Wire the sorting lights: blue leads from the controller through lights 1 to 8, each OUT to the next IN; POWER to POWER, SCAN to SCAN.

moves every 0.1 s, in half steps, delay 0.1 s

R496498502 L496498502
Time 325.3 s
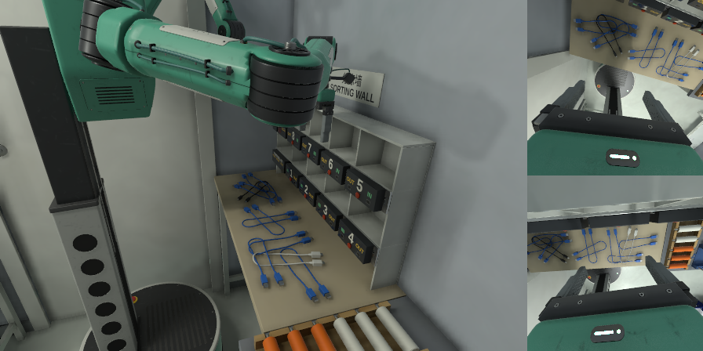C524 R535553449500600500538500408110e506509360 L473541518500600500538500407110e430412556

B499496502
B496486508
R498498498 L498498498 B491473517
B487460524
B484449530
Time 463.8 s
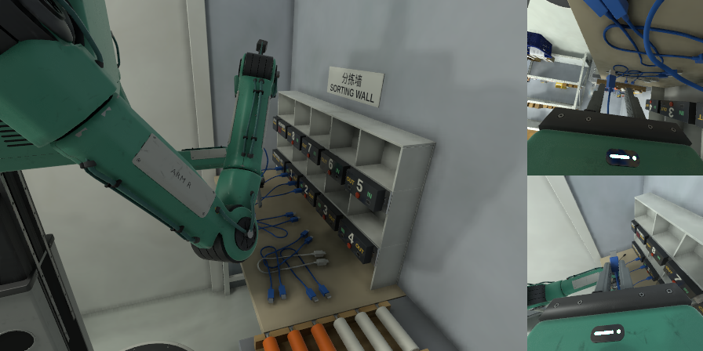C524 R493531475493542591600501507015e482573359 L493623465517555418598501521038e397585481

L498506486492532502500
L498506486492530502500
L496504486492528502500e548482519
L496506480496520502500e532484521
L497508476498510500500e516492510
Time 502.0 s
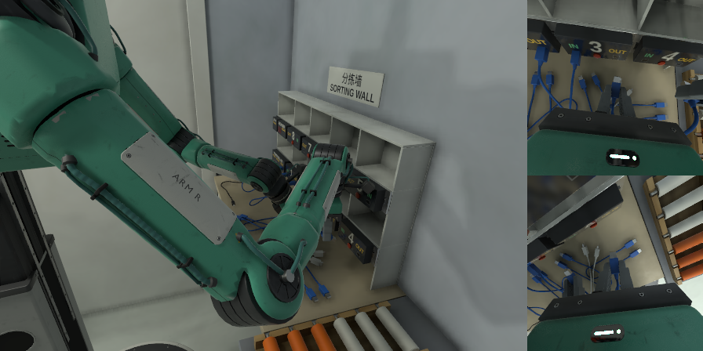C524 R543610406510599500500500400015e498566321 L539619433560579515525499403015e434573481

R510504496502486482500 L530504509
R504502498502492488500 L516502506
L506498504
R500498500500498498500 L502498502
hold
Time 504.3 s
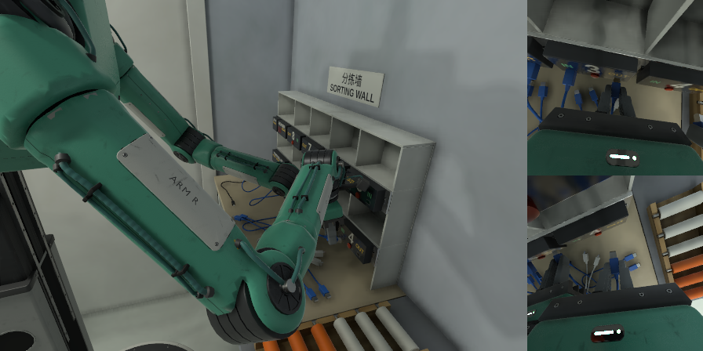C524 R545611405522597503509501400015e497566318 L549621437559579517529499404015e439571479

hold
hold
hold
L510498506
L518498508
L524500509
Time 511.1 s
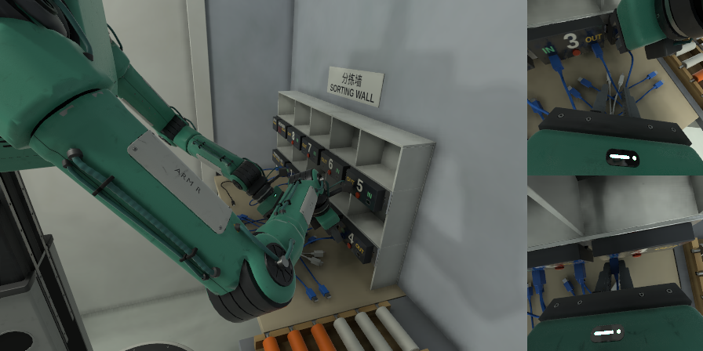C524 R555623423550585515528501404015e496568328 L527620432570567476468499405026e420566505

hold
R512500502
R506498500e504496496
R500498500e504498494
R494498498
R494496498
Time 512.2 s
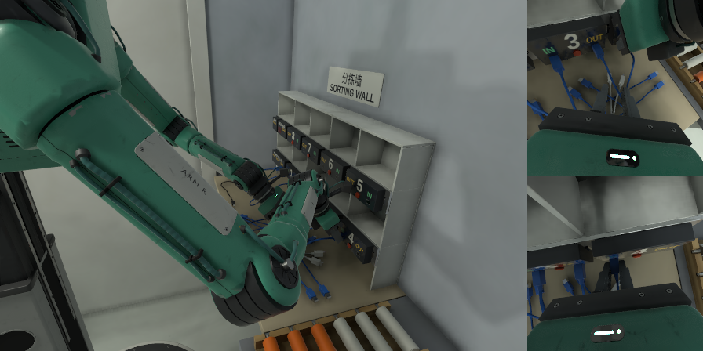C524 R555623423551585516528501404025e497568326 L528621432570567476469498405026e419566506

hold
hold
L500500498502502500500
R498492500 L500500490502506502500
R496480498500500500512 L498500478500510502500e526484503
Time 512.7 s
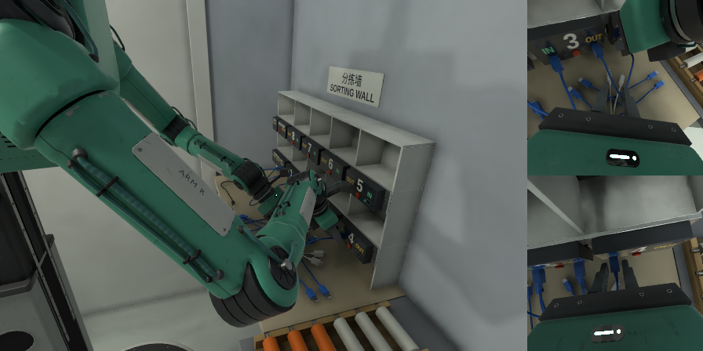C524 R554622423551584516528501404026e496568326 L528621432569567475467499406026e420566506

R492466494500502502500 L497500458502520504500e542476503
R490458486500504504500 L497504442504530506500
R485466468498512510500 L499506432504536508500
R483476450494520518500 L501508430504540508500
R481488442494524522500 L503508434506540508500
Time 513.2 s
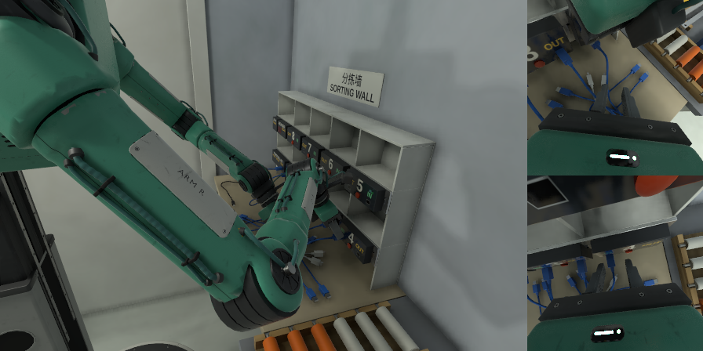C524 R552614417546588510520501402038e497567322 L527622417557572460443499418026e435558505

R479494442496526522500 L505508436506540508500
R479500442496526522500 L505510440506538508500
R479500442498526522500 L507512442508538508500e595434460
R479502442500524522500 L509514446508540508500e593436450
R481504444500524522500 L511516450508538506500e579450442
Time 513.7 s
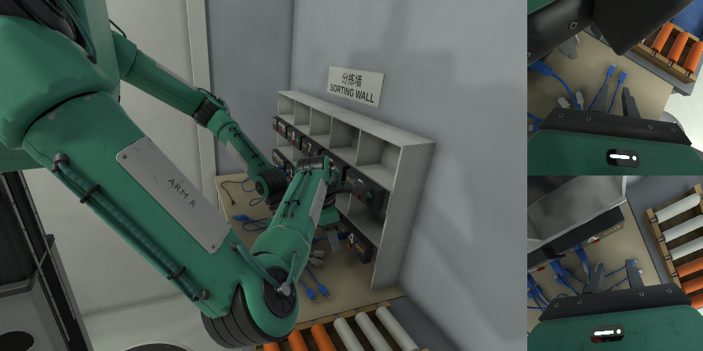C524 R546614402528596500497501400038e495568316 L530626401536578448418500443026e457544496

R483506446500524520500 L507526456508536506500
R483506452500522520500e493500476 L505534464508530504500
R487504462500516516500 L500534478504518502500
R491500476500512510500 L496530492
R492500490 L496518502
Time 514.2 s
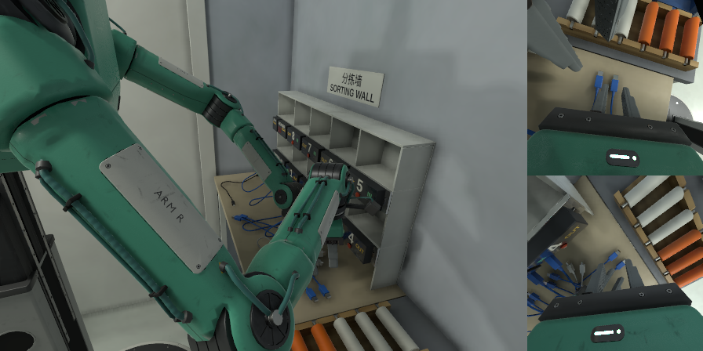C524 R544616391513599498480500402038e492569310 L531635394523581446408500461026e465543484

R496498496500502502500 L496508500500500500500
R498498498
hold
hold
hold
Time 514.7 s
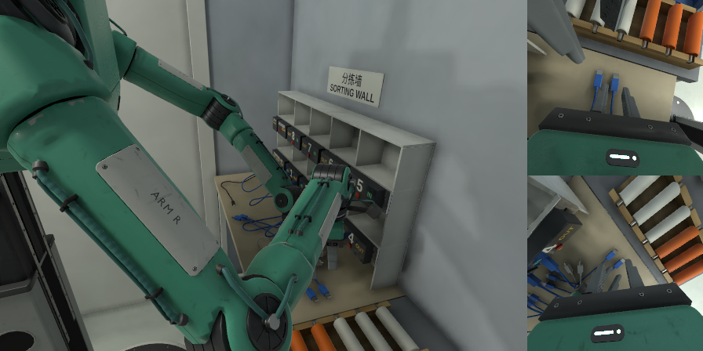C524 R543616390512599498479500402038e492569310 L531636393522581446408500461026e465544483

L496498502
hold
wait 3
L496498502
hold
hold
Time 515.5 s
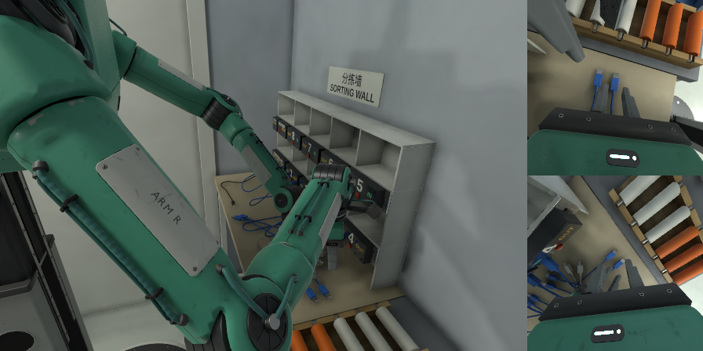C524 R543616390512599498479500402038e492569310 L531636394522581446408500461026e464544484

hold
L498504498
L498514496
L500524492
L500528490500498500500
L502526488
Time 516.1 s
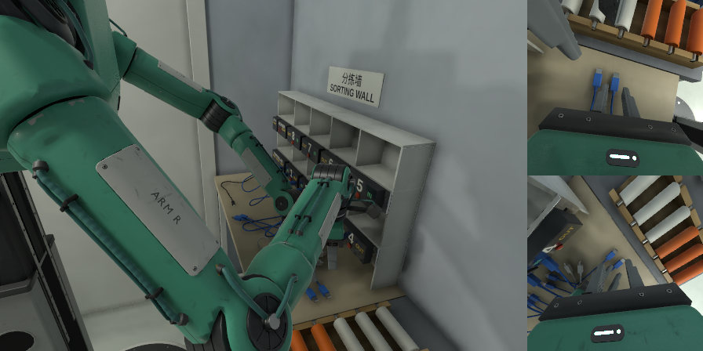C524 R543616390512599498479500402038e492569310 L531640393522581446408500461026e464548480

L502520488
L502516488
L502512490
L500506494
hold
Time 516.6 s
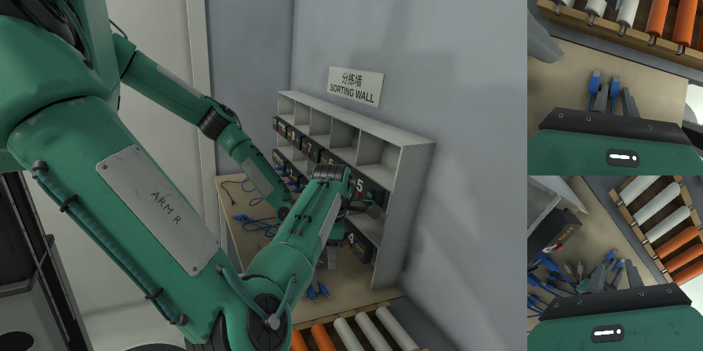C524 R543616390512599498479500402038e492569310 L533645390523581446408500460026e463551475

hold
L498502498500500500474
hold
hold
hold
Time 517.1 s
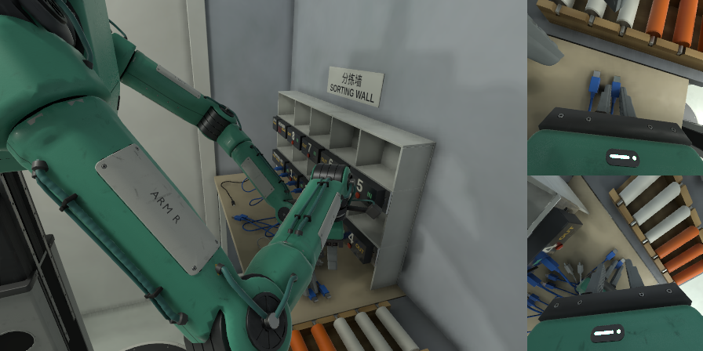C524 R543616390512599498479500402038e492569310 L533645390523581446408500460015e463551475

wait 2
R498498496502504504500 L498494496e504496496
R496500492502508508500 L496484492498500498500e506490502
R494500484502514512500 L496468486496498498500e508482510
R492500480504518516500 L496456484496498498500
R491500476506522520500 L496450484496498498500
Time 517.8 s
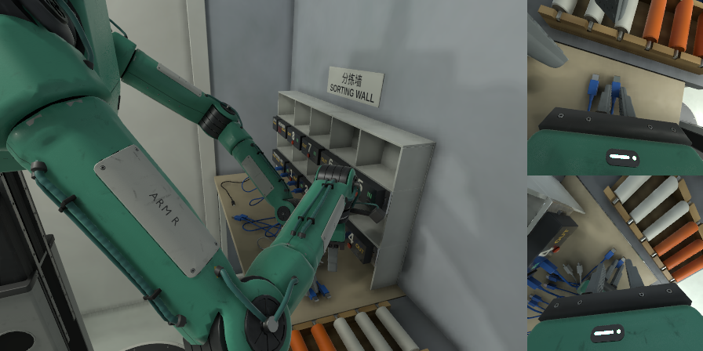C524 R543616388505600499472500404038e491569309 L533641388524580445408500460015e465547477

R491502474508524522500 L496450486494498498500
R489504474508524522500 L496454488494498496500
R492502478508522520500 L498458490492498496500
R492500480508520516500 L498454490490498496500
R492502482508518516500 L498448490488498494500e500486522
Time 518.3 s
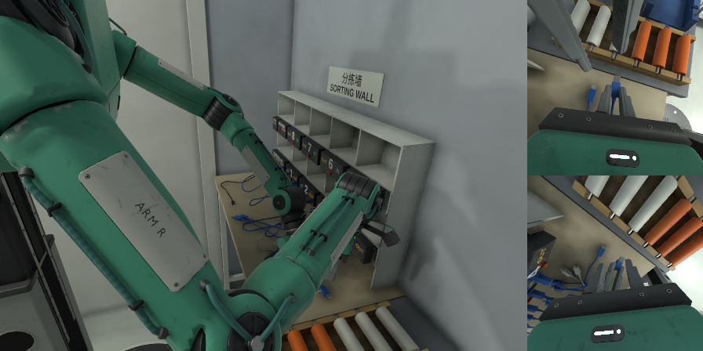C524 R541617382487599508453500412038e488571306 L532629384527576441409499458015e466543482

R492502482508518516500 L498446492488500494500
R494500480510520516500 L498444494488500494500
R492502480510520516500 L500444494486498492500
R492502478512522516500 L498444492486498492500
R492502478514522516500 L498446492486498492500
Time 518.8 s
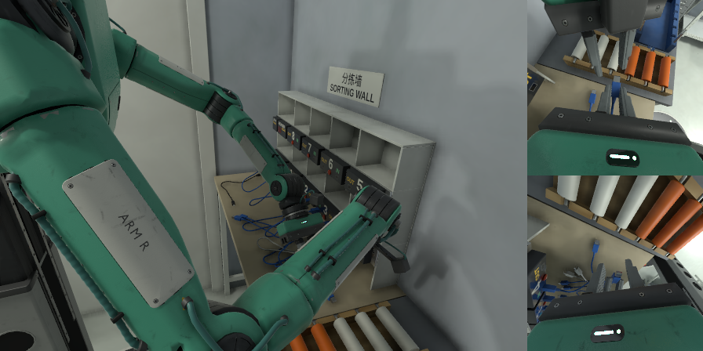C524 R540618376475595520438500421038e484573302 L533615383532568433410500457015e465540489

R492502478514522516500 L498444492486498494500
R492502480512520516500 L498444494486498494500e496490518
R492500482512520514500 L498444494486500492500e496488516
R492502482512518512500 L498446494486500492500e494492516
R494502482512518510500 L498444494486498492500e494494514
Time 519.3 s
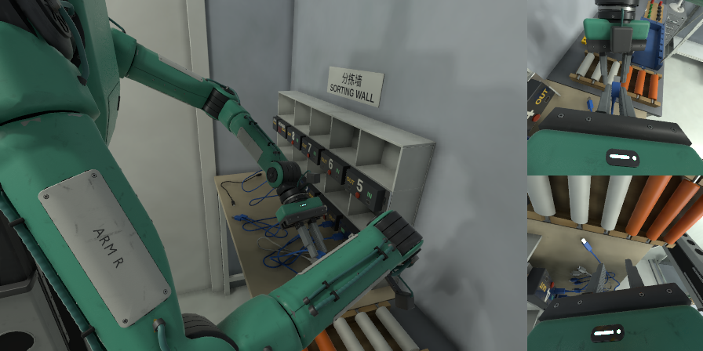C524 R538619371467587537424499435038e478575298 L533601381536557426410500456015e463538494

R494502482514518510500 L498450494490498494500e496494512
R494500482516518510500 L498450496492498496500
R492502484516520512500 L498432498490498494500
R494498486518522512500 L500408500488498494500
R494498490520522512500 L500392502490498494500
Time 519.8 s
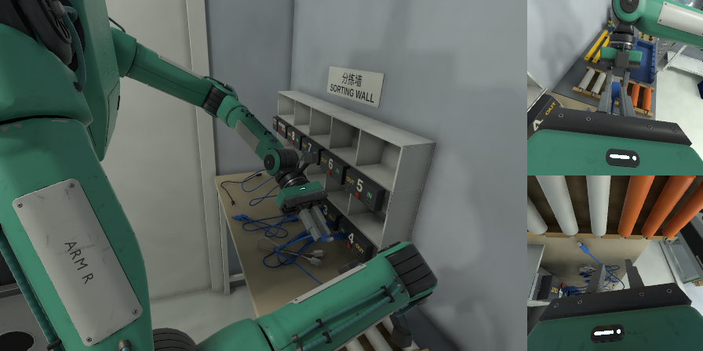C524 R537620366467577554414499449038e470577295 L534586380540548422411500454015e461536498

R496498494520522512500 L500386504492496496500
R498498498522522510500 L498384504494498496500
R498496502522522508500 L500386504496498498500
R494498508520520508500 L500384504
R492500516516516506500 L500388502498500498500e516444514
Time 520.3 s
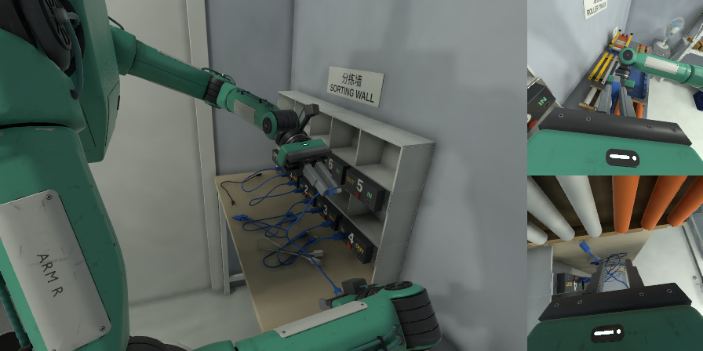C524 R537620365474562574406500467038e462581296 L535557381543542420412499452015e462527504

R491502526510510504500 L498390502498500498500e516442512
R489504532 L498400502e514446510
R489504536 L496426502
R487504538 L498454502
R487502538 L496476500
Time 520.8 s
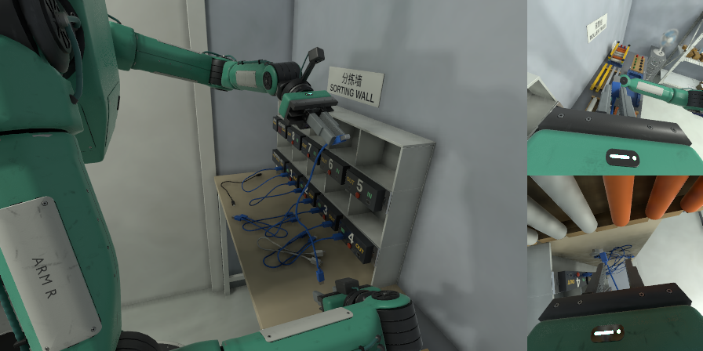C524 R535621372477557579404499472038e459583300 L535533381543541420412500452015e465516506

R485502538 L496486500
R485502540 L496494500
R485502540
R487502540
R487502540
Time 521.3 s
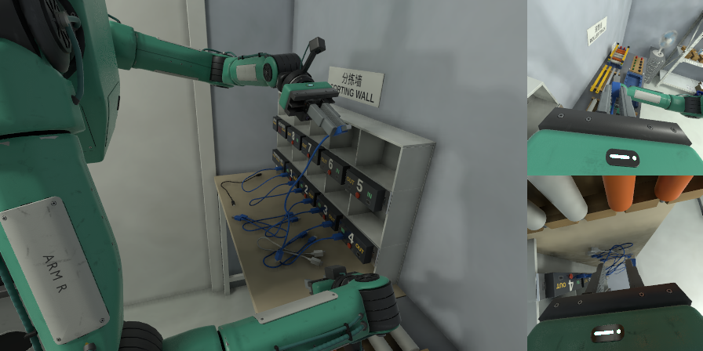C524 R532622382477557579404499472038e458585305 L535531381543541420412500452015e465515506

R489502534
R491500526
R492500516
R494500508
hold
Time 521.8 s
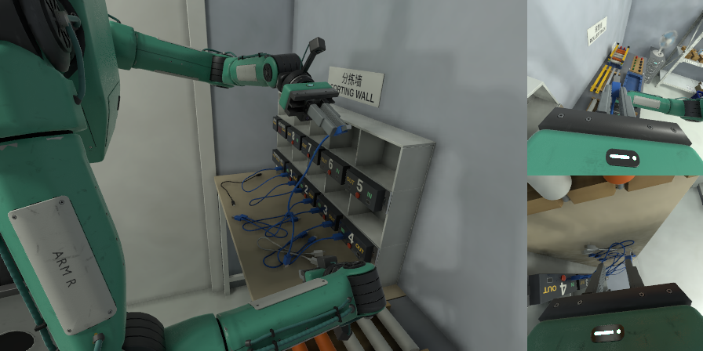C524 R530623389477557579404499472038e457586308 L535531381543541420412500452015e465515506

hold
hold
hold
hold
hold
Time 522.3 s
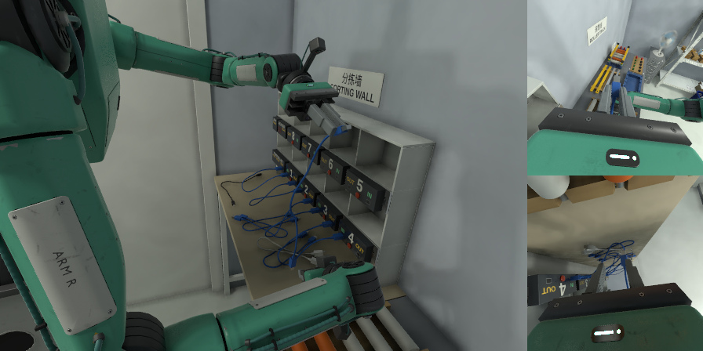C524 R530623389477557579404499472038e457586308 L535531381543541420412500452015e465515506

hold
hold
hold
hold
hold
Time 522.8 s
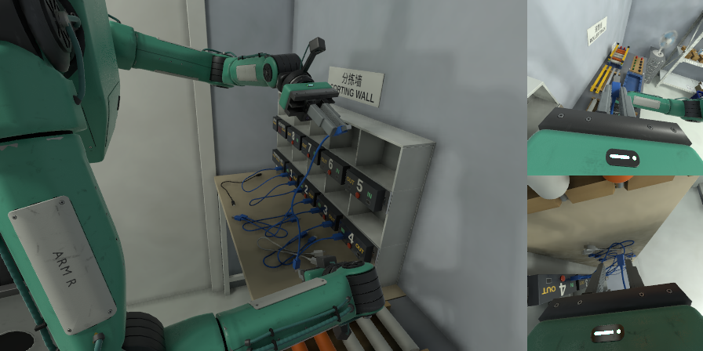C524 R530623389477557579404499472038e457586308 L535531381543541420412500452015e465515506

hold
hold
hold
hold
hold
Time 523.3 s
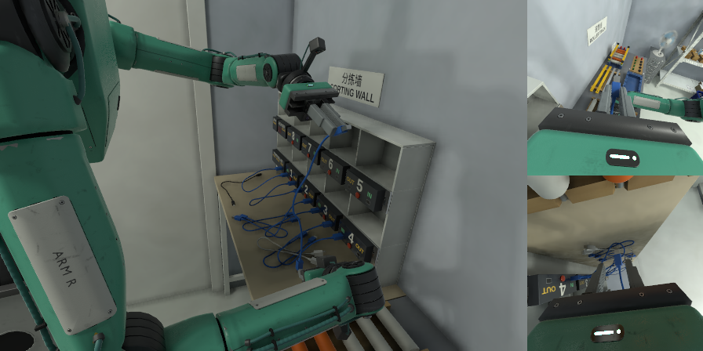C524 R530623389477557579404499472038e457586308 L535531381543541420412500452015e465515506

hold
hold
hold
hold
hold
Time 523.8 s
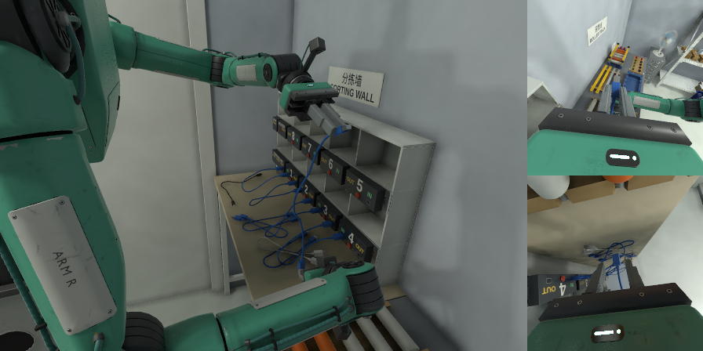C524 R530623389477557579404499472038e457586308 L535531381543541420412500452015e465515506

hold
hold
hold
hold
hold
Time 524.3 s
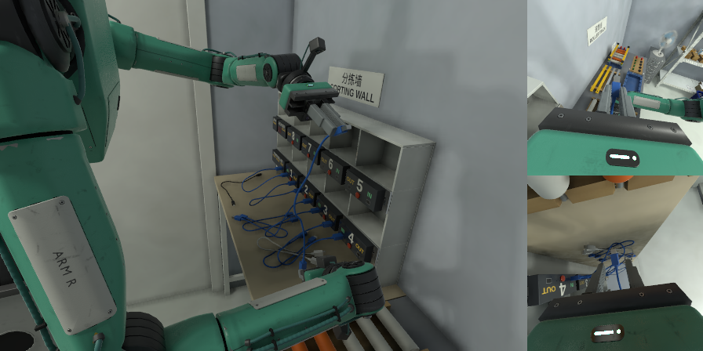C524 R530623389477557579404499472038e457586308 L535531381543541420412500452015e465515506

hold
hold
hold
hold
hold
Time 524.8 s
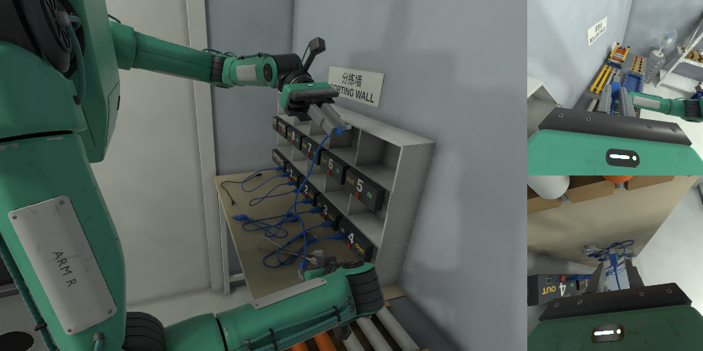C524 R530623389477557579404499472038e457586308 L535531381543541420412500452015e465515506

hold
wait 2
R498500510504498500500
R496502522508494500500
R493508534510492500500
R491512538508494500500
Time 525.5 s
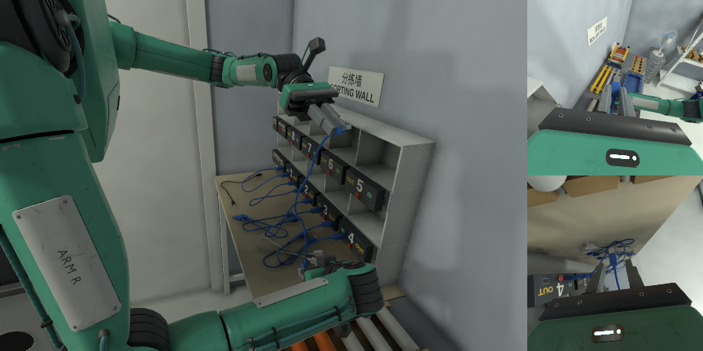C524 R529624393474553581405500469038e459586311 L535531381543541420412500452015e465515506

R489512536
R491508528
R492504516502500500500
R496500506
hold
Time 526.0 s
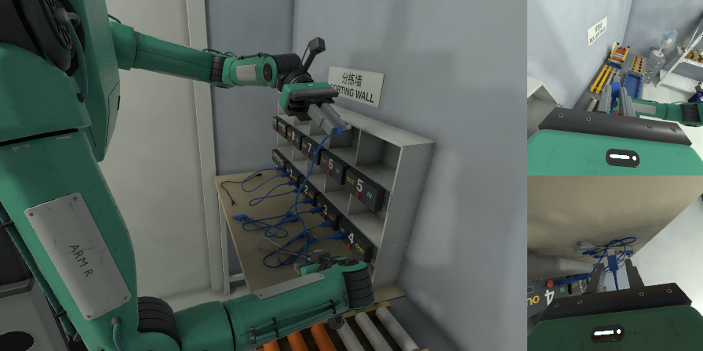C524 R528626399473551582405501468038e459587315 L535531381543541420412500452015e465515506

R498498500500500500462
hold
hold
hold
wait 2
R498498498496496498500 L496506506500496500500
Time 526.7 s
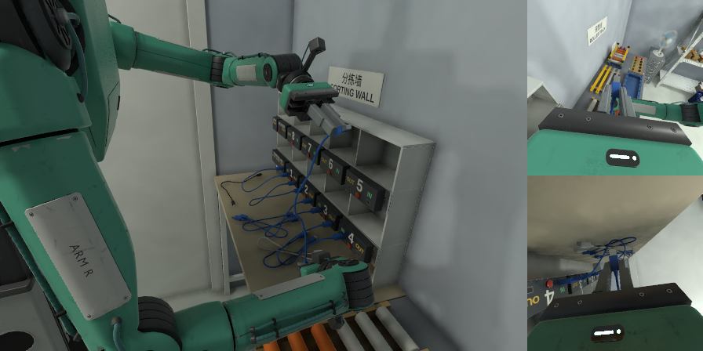C524 R528626399473551582405501468015e459587315 L535531381543541420412500452015e465515506

R502496498492492496500 L494516512502494502500
R506492498486486494500 L491532524504490502500
R508488498480480490500 L489546534506484502500
R510486498478476488500 L489558540506480504500
R510484496476474487500 L489562542506480504500
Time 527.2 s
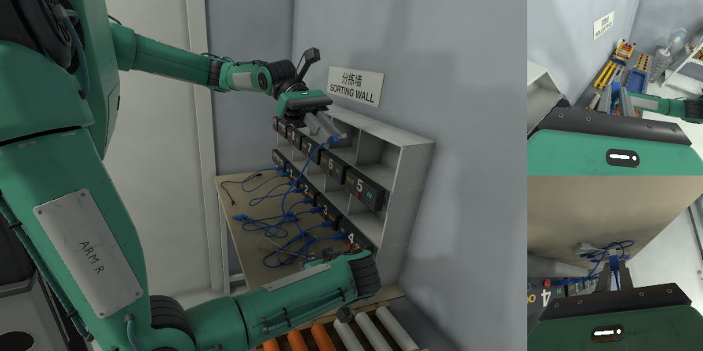C524 R529625399467561571410502457015e467584315 L534539387550544426417500444015e460523509

R510486496476474487500 L487562542506480506500
R510486496476474485500 L487562544506478506500
R512486496478474484500 L487560544506478506500
R510486496478474482500 L487560542506478504500
R510488496480474482500 L489558542506478506500
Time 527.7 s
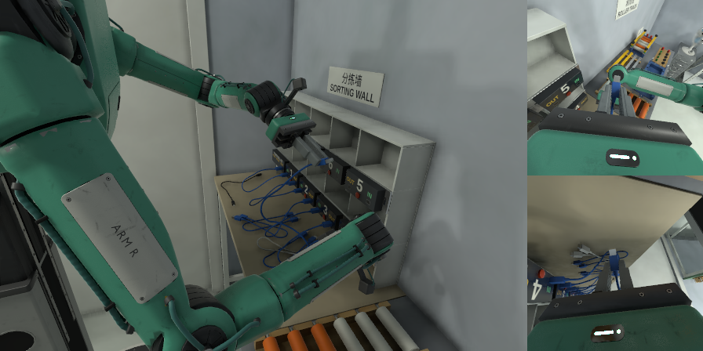C524 R533622398462579548423501437015e479579316 L532555398560551439429499429015e450536512

R510490498480474480500 L489556540506478506500
R510492498482474480500 L489550540506480506500
R508492498482474478500 L489550540504480506500
R508494498484474478500 L489546540504478508500e472526501
R508496498485474476500 L489542538504478508500e476524499
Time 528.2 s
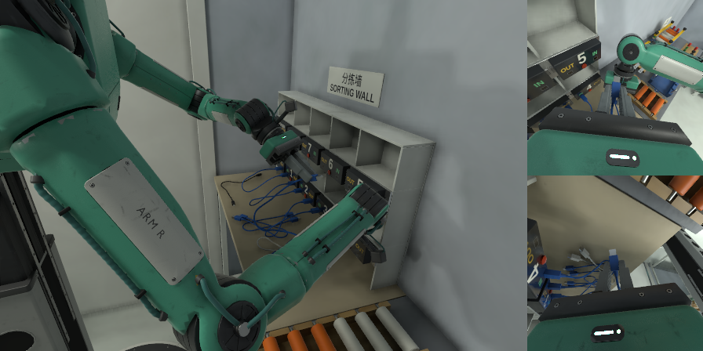C524 R535620397469592524440501420015e487574317 L529570409568557453444499417015e440546512

R506498498485474476500 L489538536506476506500e478522498
R506498500485474476500 L491536534504476506500e480522496
R508498500487474474500 L493534532504476508500e484522492
R508502500489474474500 L495534532504478510500
R508500500491474474500 L495536530504476510500
